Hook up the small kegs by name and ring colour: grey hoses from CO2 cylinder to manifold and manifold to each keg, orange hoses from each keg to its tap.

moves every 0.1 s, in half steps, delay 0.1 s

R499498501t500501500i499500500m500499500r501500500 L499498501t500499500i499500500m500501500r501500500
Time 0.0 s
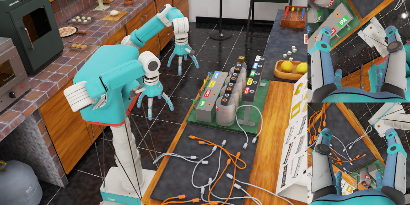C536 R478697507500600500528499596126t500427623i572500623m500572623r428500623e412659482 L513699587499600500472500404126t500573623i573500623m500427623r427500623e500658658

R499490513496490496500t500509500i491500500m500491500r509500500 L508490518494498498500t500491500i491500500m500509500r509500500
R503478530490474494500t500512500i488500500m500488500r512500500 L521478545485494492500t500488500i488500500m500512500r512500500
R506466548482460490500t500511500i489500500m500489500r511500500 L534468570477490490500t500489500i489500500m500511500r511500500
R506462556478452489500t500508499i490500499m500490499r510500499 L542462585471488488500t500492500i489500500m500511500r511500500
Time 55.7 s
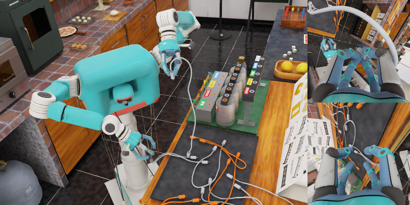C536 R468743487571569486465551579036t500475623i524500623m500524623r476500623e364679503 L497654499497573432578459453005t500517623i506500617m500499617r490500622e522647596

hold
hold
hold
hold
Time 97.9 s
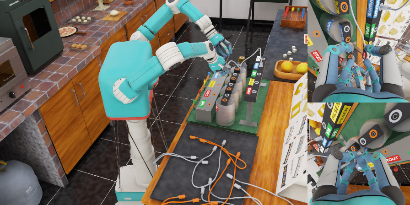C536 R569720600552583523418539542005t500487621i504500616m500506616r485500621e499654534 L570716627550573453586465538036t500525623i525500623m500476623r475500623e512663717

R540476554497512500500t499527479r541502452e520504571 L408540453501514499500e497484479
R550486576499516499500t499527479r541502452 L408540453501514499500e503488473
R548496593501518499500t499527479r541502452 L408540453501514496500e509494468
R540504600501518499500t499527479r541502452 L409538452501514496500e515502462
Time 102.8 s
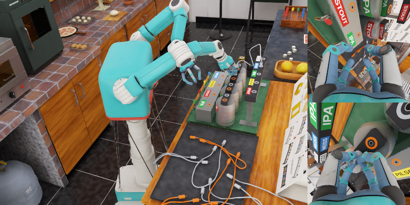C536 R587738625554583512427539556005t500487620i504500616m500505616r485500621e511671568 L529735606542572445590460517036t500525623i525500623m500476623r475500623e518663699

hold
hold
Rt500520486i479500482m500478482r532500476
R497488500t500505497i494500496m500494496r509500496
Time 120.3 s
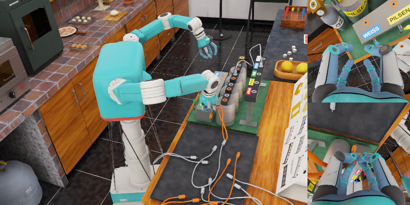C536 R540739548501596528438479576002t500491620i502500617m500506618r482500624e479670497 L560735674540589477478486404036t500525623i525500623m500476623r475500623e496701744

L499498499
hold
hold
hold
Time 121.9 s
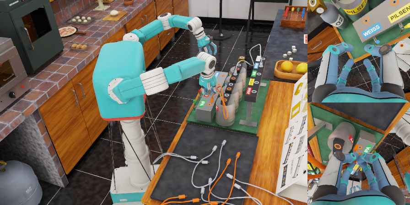C536 R544721566515596523432493573002t500491620i502500617m500507618r482500624e484660508 L560735674540589478478486404036t500525623i525500623m500476623r475500623e496701744

R523498606490490475500e535470582
R524510609490490475500
R524516609490490475500
R523522606489490474500
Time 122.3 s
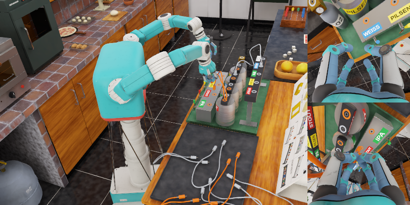C536 R550721589531594517427511567002t500491620i502500617m500507618r482500624e492655528 L560735674540589478478486404036t500525623i525500623m500476623r475500623e496702744

R522528605487490475500t500522483i476500478m500473477r542500465
R522532605487492475500t500525479i473500473m500469472r544500459
R522536602487492475500t500528475i470500467m500467466r546500452
R522540599487492478500t500529473i469500464m500466463r547500448e514518622
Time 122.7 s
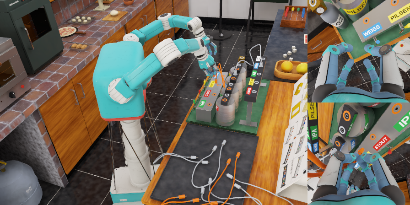C536 R556728613547588511427532560001t500492620i502500617m500506618r482500624e498655553 L560735674540589478478486404036t500525623i525500623m500476623r475500623e496702744

R523546595487492478500r547500449
R520558571491494484500m500466464
R515568540495496490500
R511562515t500527476i471500468m500467468r546500453
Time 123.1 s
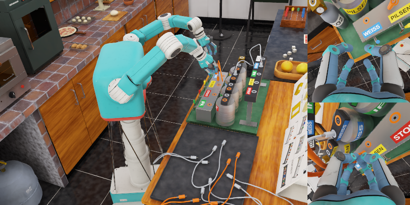C536 R562740631557582506429546553001t500492620i502500617m500506617r482500624e500663573 L560735674540589478478486404036t500525623i525500623m500476623r475500623e496702744

R506546505t500523482i476500477m500472476r543500463
R501522501t500520484i478500480m500474479r540500467
hold
Rt500521484
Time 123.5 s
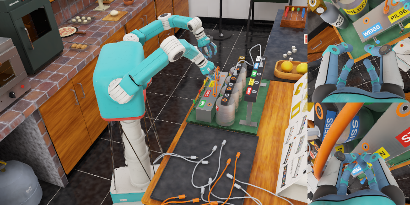C536 R563748632558581506429547553001t500492620i502500617m500506618r482500624e502667575 L560735674540589478478486404036t500525623i525500623m500476623r475500623e496702744

hold
hold
hold
hold
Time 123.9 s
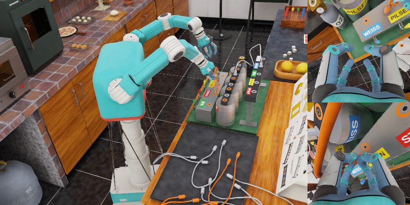C536 R563748632558581506429547553001t500492620i502500617m500506618r482500624e502667575 L560735674540589478478486404036t500525623i525500623m500476623r475500623e496702744

R497496500
hold
hold
hold
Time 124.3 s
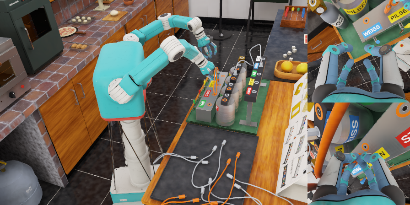C536 R563748632558581506429547553001t500492620i502500617m500506618r482500624e502667575 L560735674540589478478486404036t500525623i525500623m500476623r475500623e496702744

hold
hold
hold
hold
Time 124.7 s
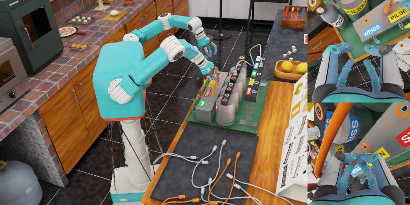C536 R563748632558581506429547553001t500492620i502500617m500507618r482500624e502667575 L560735674540589478478486404036t500525623i525500623m500476623r475500623e496702744

hold
hold
hold
hold
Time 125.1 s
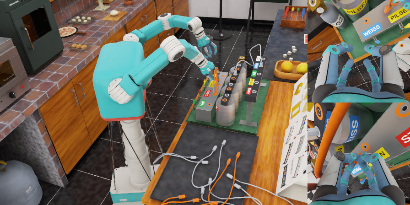C536 R563748632558581506429547553001t500492620i502500617m500507618r482500624e502667575 L560735674540589478478486404036t500525623i525500623m500476623r475500623e496702744

hold
hold
hold
hold
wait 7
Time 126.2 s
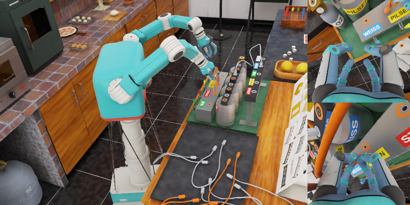C536 R563748632558581506429547553001t500492620i502500617m500507618r482500624e502667575 L560735674540589478478486404036t500525623i525500623m500476623r475500623e496702744

hold
hold
hold
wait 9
R504504490496502504500
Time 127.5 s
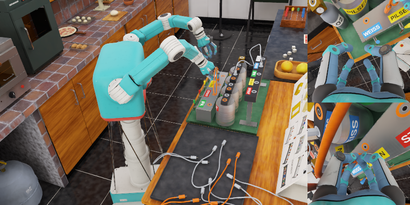C536 R563748632558581506429547553001t500492620i502500617m500507618r482500624e502667575 L560735674540589478478486404036t500525623i525500623m500476623r475500623e496702744

R509512481493502507500
R506514484
R501512493
R497510497
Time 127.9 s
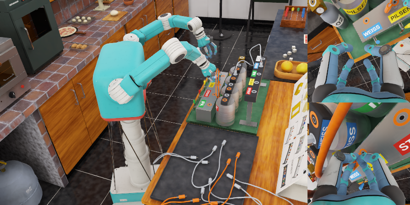C536 R565752629556583504428546552001t500492620i502500617m500507618r482500624e504669574 L560735674540589478478486404036t500525623i525500623m500476623r475500623e496702744

R499508499
R499508499
R497508500
R496512502t500522483i476500478m500472477r542500464
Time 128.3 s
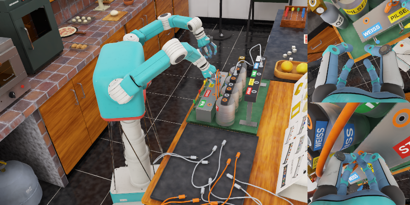C536 R565753628556583504428546552001t500492620i502500617m500507618r482500624e504670574 L560735674540589478478486404036t500525623i525500623m500476623r475500623e496702744

R496514499t500525479i473500472m500469471r545500458
R496512499t500527475i470500467m500467466r547500452
Rt500528473i469500464m500465463r548500448
hold
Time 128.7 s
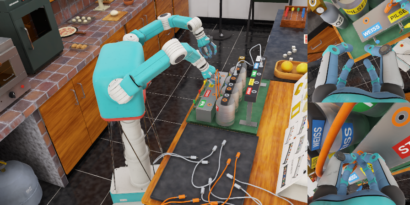C536 R565754629556582504429546552001t500492620i502500617m500506618r482500624e504671575 L560735674540589478478486404036t500525623i525500623m500476623r475500623e496702744

Rt500528474r547500449
R499508499
R499514499
R499518499
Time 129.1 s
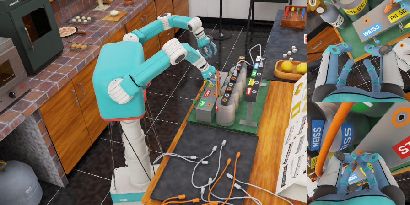C536 R565754629556582504429546552001t500492620i502500617m500506617r482500624e504671575 L560735674540589478478486404036t500525623i525500623m500476623r475500623e496702744

R497524497
R497528497
R497534497
R499534499
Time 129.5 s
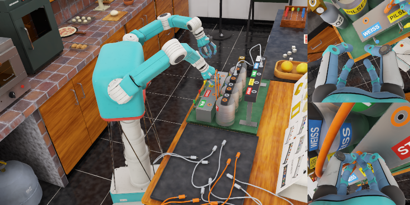C536 R565756629557582504429547553001t500492620i502500617m500506617r482500624e504671575 L560735674540589478478486404036t500525623i525500623m500476623r475500623e496702744

R496530499
R499528499
R501500501500500500500
hold
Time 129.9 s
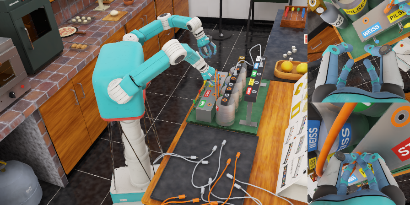C536 R565756629558582504429547553001t500492620i502500617m500506617r482500624e504671575 L559735674540589478478486404036t500525623i525500623m500476623r475500623e496702744

hold
hold
hold
R504498501499500504500
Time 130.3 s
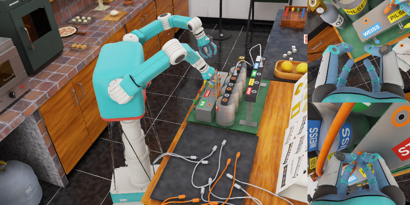C536 R565756629558581504429547553001t500492620i502500617m500506617r482500624e504671575 L560735674540589478478486404036t500525623i525500623m500476623r475500623e496702744

R504496501496500507500
R504496501498500506500
hold
hold
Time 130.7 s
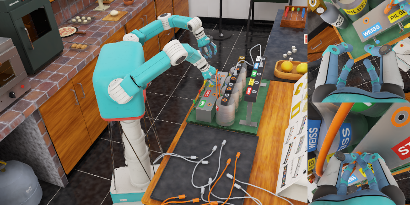C536 R565755629554584503427545552001t500492620i502500617m500506618r482500624e505672574 L560735674540589478478486404036t500525623i525500623m500476623r475500623e496702744

Ri470500465m500466464r547500450
Rt500520484i478500479m500474478r540500466
R504496501t500500497i501500498m500496497r517500489
Rt500485503i520500506m500516505r496500498
Rt500483503i523500506m500518505r493500499
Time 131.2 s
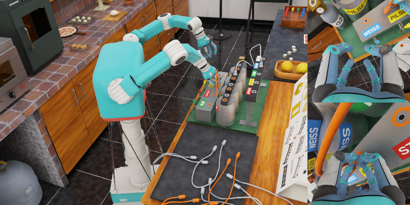C536 R565756629554584503427545552007t500489619i505500617m500510619r481500623e505672575 L560735674540589478478486404036t500525623i525500623m500476623r475500623e496702744

Rt500482504i520500506r493500500
Rt500488502
Rt500493501r498500500
Rm500504501
